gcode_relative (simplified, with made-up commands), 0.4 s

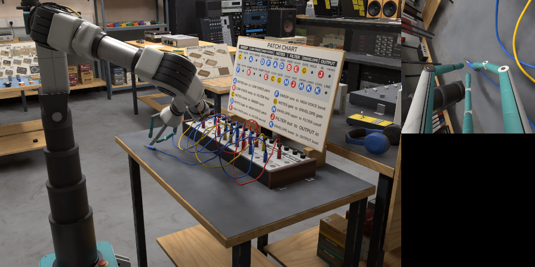R 355 26 48, -31 61 -73, 32 -66 -68, 24, tips 0 -19 200, 16 9 200, -16 9 199. Base. Camera -19 -1448 607, 34 88 -34, 93 -37 -2

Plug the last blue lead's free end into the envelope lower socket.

G91 G1 X-3.1 Y7.9 Z-24.7 A0.1 B0.0 C1.5 S24.9
